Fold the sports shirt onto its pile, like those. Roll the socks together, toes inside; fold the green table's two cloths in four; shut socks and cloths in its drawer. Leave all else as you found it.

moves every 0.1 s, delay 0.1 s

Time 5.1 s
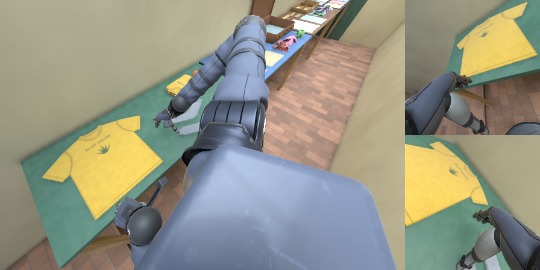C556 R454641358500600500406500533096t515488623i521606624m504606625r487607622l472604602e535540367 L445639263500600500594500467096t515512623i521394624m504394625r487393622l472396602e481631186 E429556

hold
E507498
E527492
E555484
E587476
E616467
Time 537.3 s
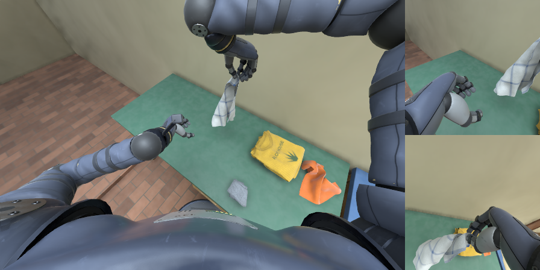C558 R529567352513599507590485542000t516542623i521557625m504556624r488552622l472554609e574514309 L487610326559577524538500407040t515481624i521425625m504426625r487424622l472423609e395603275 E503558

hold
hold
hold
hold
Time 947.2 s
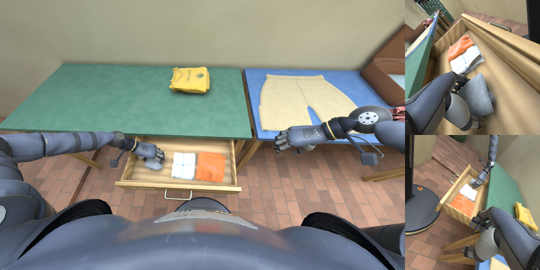C558 R581616304501600500401501514044t514518624i521576625m504576625r487577622l472579609e640549237 L434672317500600499400500506071t515496624i521410625m504410625r487409622l473410609e375567280 E503558

hold
Lt500503500i500497500m500497500r500497500l500495498
hold
Li500497500
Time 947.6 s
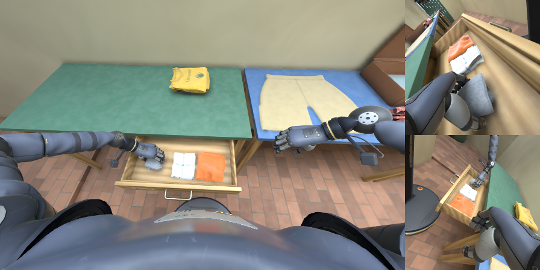C558 R581616304501600500401501514044t514518624i521576625m504576625r487577622l472579609e640549237 L434672317500600499400500506074t514498624i521409625m504408625r487408622l473407608e375567280 E503558

hold
hold
hold
Lt501503500i500497500m500497500r500497500l499496498
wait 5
Lt500503500i500497500m500497500r501497500l499495498
hold
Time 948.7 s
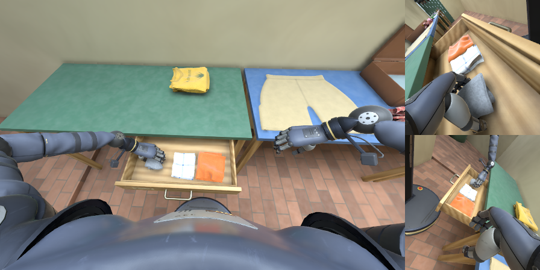C558 R581616304501600500401501514044t514518624i521576625m504576625r487577622l472579609e640549237 L434672317500600499400500506083t515502624i521404625m504404625r487404622l473406607e375567280 E503558

hold
Ll500498499
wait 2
Lt500503500i500497500m500497500r500497500l500497499
L500499500
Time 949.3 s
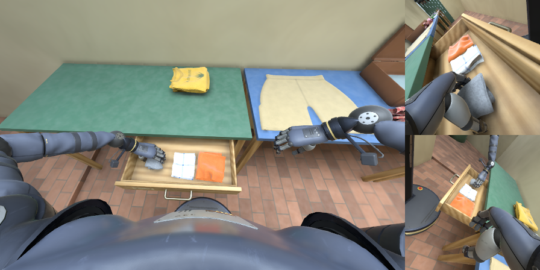C558 R581616304501600500401501514044t514518624i521576625m504576625r487577622l472579609e640549237 L434672317500600499400500506089t515505624i521401625m504401625r488401622l472401605e375567280 E503558

hold
hold
Lt500503500i500498500m500497501r500497500l500498499
hold
hold
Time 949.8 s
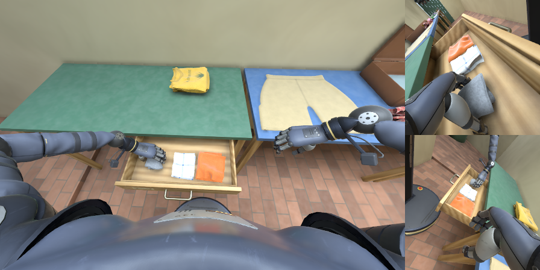C558 R581616304501600500401501514044t514518624i521576625m504576625r487577622l472579609e640549237 L434672317500600499400500506096t515509624i521397625m504397625r488397622l472398603e375567280 E503558

hold
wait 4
L501495500t500502499i500498499m500498499r500498500l500499499
L501490500i500497499m500497499r500497499l500498499
L501487500t500503499i500496499m500496499r500496499l500497498
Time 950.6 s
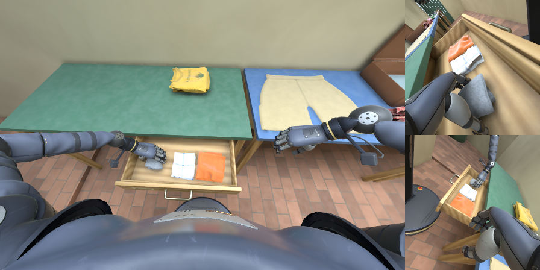C558 R581616304501600500401501514044t514518624i521576625m504576625r487577622l472579609e640549237 L435671317500600499400500506096t515511623i522396625m504395626r488395622l472397603e375567280 E503558

L502487499m500498500r500498499
L502487500t500504498i499497498m500497498r500496498l500497498
L502487500t501500500i500499500m500501500r499500500l500499499
L502482499t500501500i500498499m500500499r499500500l500498499e496488497
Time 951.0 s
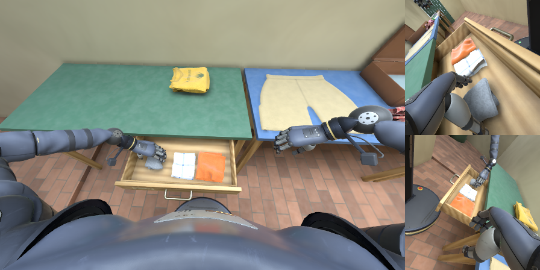C558 R581616304501600500401501514044t514518624i521576625m504576625r487577622l472579609e640549237 L435666317500600499400500506096t515514622i521394624m504392625r488391621l472395602e373564278 E503558

L503477498t500497501i500501500m500503501r500503501l500501501
L503475498t500495501i500503501m500501500
L503475497500500500500t500496501m500502501r501503501l500502501
L503475498i500499500m500499500r500503501
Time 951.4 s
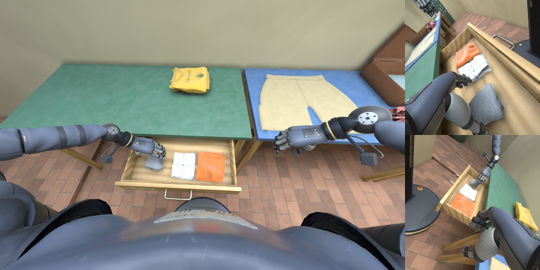C558 R581616304501600500401501514044t514518624i521576625m504576625r487577622l472579609e640549237 L436657316500600499400500506096t515512623i521394624m504393624r487392621l472395602e371559276 E503558

L504476498500499500500t500491503i500505502m500505501r500505500l500503502
L507481497500493498500t500497501i500503501m500504501l500501501
L510486496500487496500t500496501r500504500
L511489496501484495500t500499500l500503501
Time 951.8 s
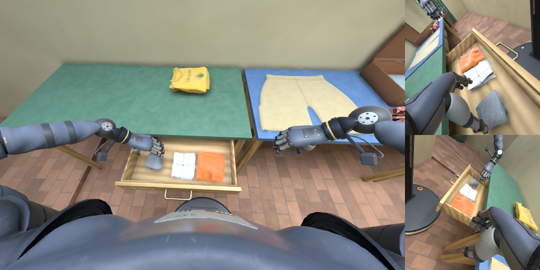C558 R581616304501600500401501514044t514518624i521576625m504576625r487577622l472579609e640549237 L438647315501600500400501502094t516506625i521398625m504396625r488398621l472398603e369555271 E503558

L512490496501484495500t500493501i500502501m500501500r500504500l500504502
L513490496501484495500t499497500i500505500m500504500l500502501
L512490496501483496500t499497500i500504500r500505500l500502501
L512490496501483496500t500499499i500505499m500504500l500502501
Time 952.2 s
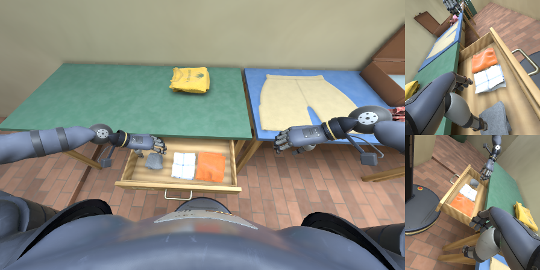C558 R581616304501600500401501514044t514518624i521576625m504576625r487577622l472579609e640549237 L444643314508600502403508478087t515502625i521401626m504398626r488402621l472401605e367554265 E503558

L512490496501485495500m500504500
L508494497500491496500i500498498m500504500
L503498499t500495501i500495500l500502501
L500500500500499500500t499500500i500500499m500502500
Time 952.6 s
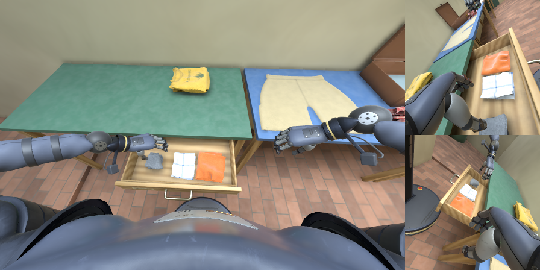C558 R581616304501600500401501514044t514518624i521576625m504576625r487577622l472579609e640549237 L448639312513599505410514459081t515501624i521406626m504404626r488405622l472403606e365553262 E503558

L500500500t500501500i500503500
Li500501499
Li500500499
Li500500499 B499500500
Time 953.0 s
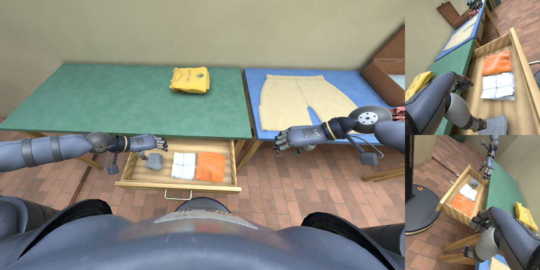C558 R581616304501600500401501514044t514518624i521576625m504576625r487577622l472579609e640549237 L448639312513599506410514458080t515500624i521405625m504405626r488405622l472405607e365553261 E503558

Li500501500 B490500500
B475500500
B461500500
B455500499
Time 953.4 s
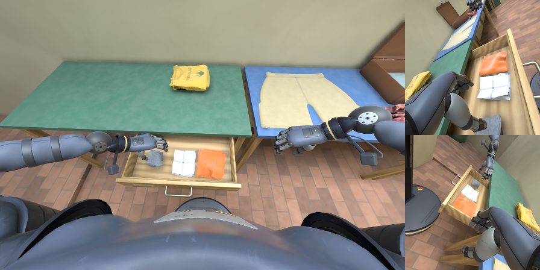C559 R581616304501600499401501514044t514518624i521576625m504576625r487577622l472579609e640549237 L448639311513599505410513458080t515501624i521406625m504405626r488405622l472405607e365553261 E503558

B457500499
B469500500
B486500500
hold
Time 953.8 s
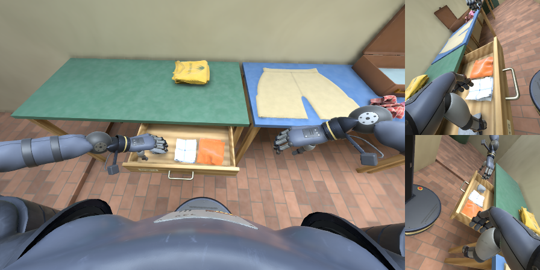C558 R581615305501600501401501514044t514518624i521576625m504576625r487577622l472579609e640549239 L448639313513599506410514458080t515501624i521406625m504405626r488405622l472405607e365553264 E503558

hold
hold
hold
hold
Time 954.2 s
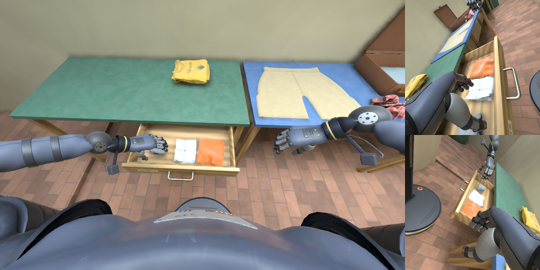C558 R581616304501600500401501514044t514518624i521576625m504576625r487577622l472579609e640549236 L448639312513599505410514458080t515501624i521406625m504405626r488405622l472405607e365553261 E503558

hold
hold
hold
hold
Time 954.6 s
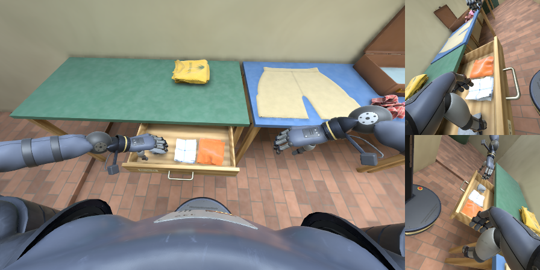C558 R581616304501600500401501514044t514518624i521576625m504576625r487577622l472579609e640549236 L448639312513599505410514458080t515501624i521406625m504405626r488405622l472405607e365553261 E503558

hold
L504502495501497499500t500499500i500501500r500504500l500503501
L509504490501493499500t500494501i500504501m500501500
L512504486501492498500t500495500i500506500m500505500r500505500
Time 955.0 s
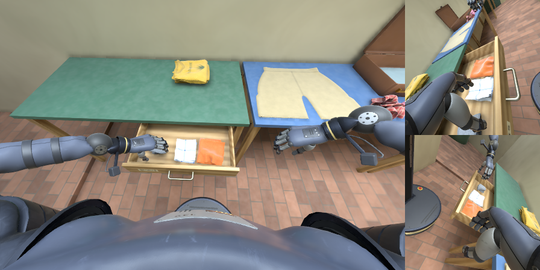C558 R581616304501600500401501514044t514518624i521576625m504576625r487577622l472579609e640549236 L449640311513599507412515456079t515500624i521406625m504405626r488407622l472406607e365553261 E503558

L513503487501492498500r500505500l501504501
L512504487501492498500t500496500i500505500m500507500r500505500l501506501
L513504486502491498500t500497500i500505500r500505500l500507501
L514505485503490497500t500494500i500505500m500507500r500505500l500507501
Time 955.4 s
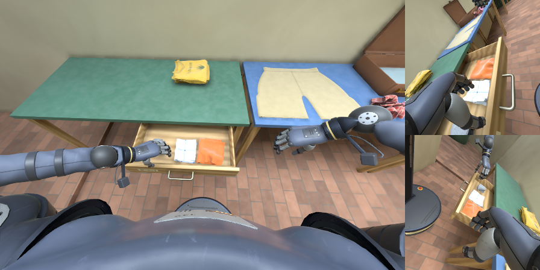C558 R581616304501600500401501514044t514518624i521576625m504576625r487577622l472579609e640549237 L455641306515598510418518445067t515495625i521413626m504412626r488413622l473412609e365557259 E503558

L515505485503490497500t500491500i500504500r500505500l500506500
L515505485502490497500t500490500i500507500m500507500r500507500l500505500e503521494
L516504484502490497500t500491500i500505500m500505500r500505500l500504500e504522495
L515505483502489497500t500496500i500507500m500507500r500505500l500505500
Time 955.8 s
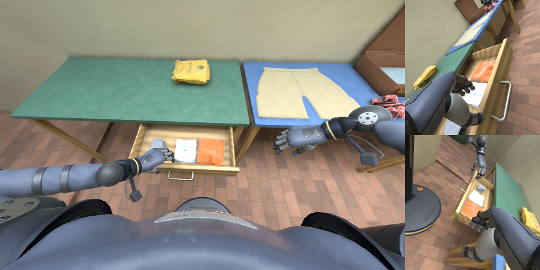C558 R581616304501600500401501514044t514518624i521576625m504576625r487577622l472579609e640549237 L461643299517597516428523434051t515485625i521420626m504419626r488420622l473420609e366565257 E503558

L513507486503488498500t500497500i500505500r500505500l500505500
L511510487504487498500t500497500i500505500m500506500r500505500l500505500
L510511487505486498500t500496500i500505500m500506500r500505500l500505500
L509511487505486498500t500495500i500506500m500506500r500505500l500505500
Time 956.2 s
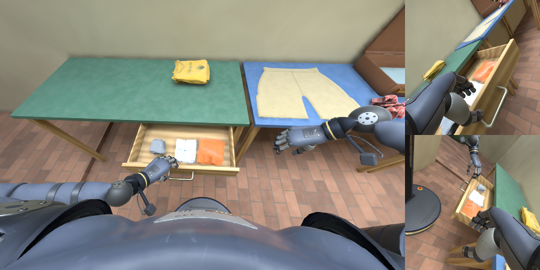C558 R581616304501600500401501514044t514518624i521576625m504576625r487577622l472579609e640549237 L467647294517596524442529424039t515481625i521426626m504426626r488425622l472425609e369576255 E503558

L509511487505487498500t500495500i500505500m500506500r500505500l500504500
L509511487505487497500t500495500i500506500m500506500r500505500l500505500
L509511487505486497500t499494500i500505500m500505500r500505500
L509511487504486498500t500498499i500502499m500501499r500507500l500505500e520533488
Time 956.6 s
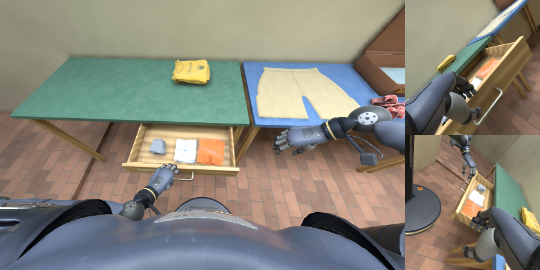C558 R581616304501600500401501514044t514518624i521576625m504576625r487577622l472579609e640549237 L470651289515593534460537416027t516475625i521433626m504433626r488431622l472431609e375590250 E503558

L509511488504486498500t500492498i500504499m500502499e522532488
L510512488505486498500t500495500i500504500m500504500r500504500l500503500e524530485
L508516490504488499500t500496499i500502500m500502500
L505521494502491500500t500502501i500500501r500501500l500501500
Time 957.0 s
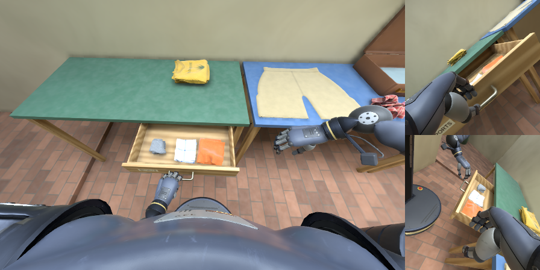C558 R581616304501600500401501514044t514518624i521576625m504576625r487577622l472579609e640549236 L474656284510590543479544413016t515468624i521438625m504437625r488438622l472436609e384603244 E503558

L503525497501492500500t500499500i500501500m500501500
L503526497501492500500t500494499i500504499m500502500r500501500l500501500
L503525496502492500500t500499500i500501500m500500501
L503524496502493500500t500495499i500503500m500501500
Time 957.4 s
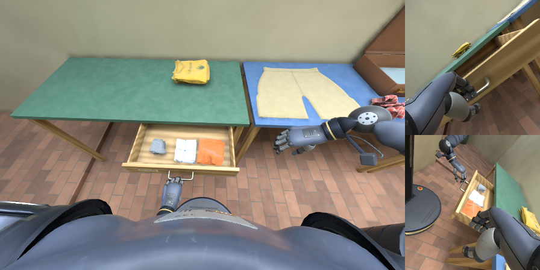C558 R581616304501600500401501514044t514518624i521576625m504576625r487577622l472579609e640549237 L476666282505589546490546412012t515466624i521440625m504438625r488439622l472437609e392611240 E503558

L502517497501495500500t500502501i500499501m500501500
Lt500497499i500502499m500502499
Lt500502501i500499500m500501500
hold
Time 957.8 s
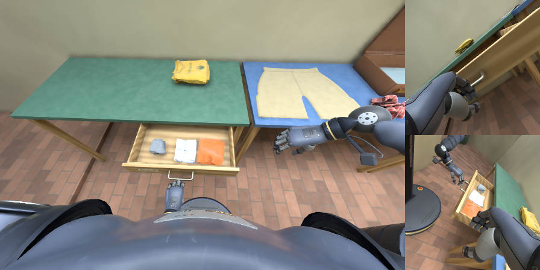C558 R581616304501600500401501514044t514518624i521576625m504576625r487577622l472579609e640549237 L476672281502588547496547412009t515465623i521441625m504439625r488439622l472437609e397615237 E503558

hold
L500501503
L500502506
L500502508
L500501508
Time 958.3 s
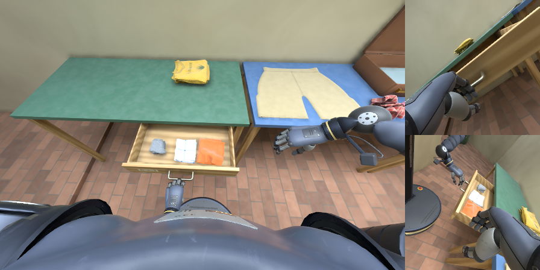C558 R581616304501600500401501514044t514518624i521576625m504576625r487577622l472579609e640549237 L476672283502588547495547412012t515467625i521440625m504441625r488439622l472437609e397615238 E503558

L500502509e501501508
L500502510
L500501512m500497501
L501501514
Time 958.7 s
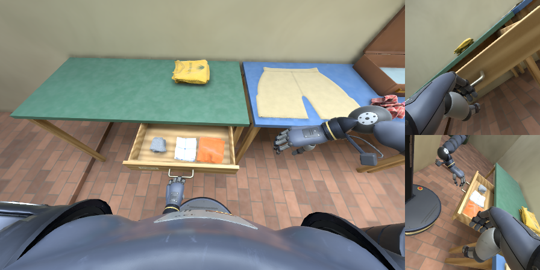C558 R581616304501600500401501514044t514518624i521576625m504576625r487577622l472579609e640549237 L476673286502588547496547412011t515467625i521440625m504442625r488439622l472437609e397615240 E503558

L501501516m500496501
L501500517
L501500518m499496502
L501500520m499495502
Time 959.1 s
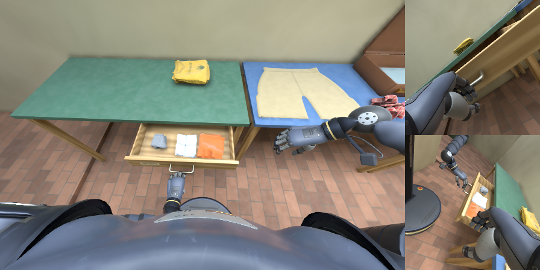C558 R581616304501600500401501514044t514518624i521576625m504576625r487577622l472579609e640549237 L477673292502588547496547412011t515467625i521440625m504441624r488439622l472437609e398615243 E503558

L501500522
L501500523
L501500523m500496501e502500514
L501500523
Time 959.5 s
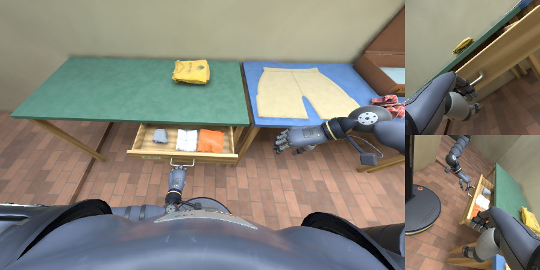C558 R581616304501600500401501514044t514518624i521576625m504576625r487577622l472579609e640549237 L477673301502588547496547412012t515467625i521440625m504440625r488439622l472437609e398616246 E503558

L501500522
L501499522
L501499522
L501500522
